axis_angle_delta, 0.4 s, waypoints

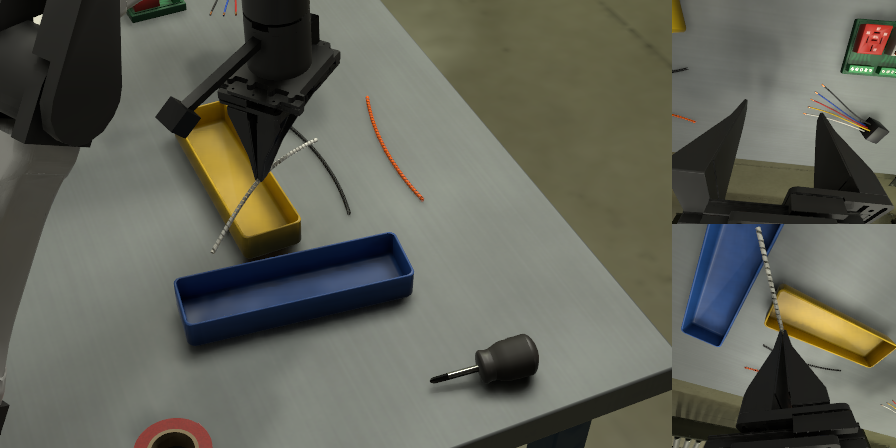R 363 -54 913, 2 1 -100, -73 68 -1, 1. L 398 291 930, -6 -4 -100, -4 100 -4, 75. Camera 223 -795 1553, 20 70 -69, 96 -27 0

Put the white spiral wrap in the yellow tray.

right position: -0.6 5.3 -0.3; rotation: 0.02 -0.06 1.00 25.1; gripper: 0.0
left position: 0.0 0.0 0.0
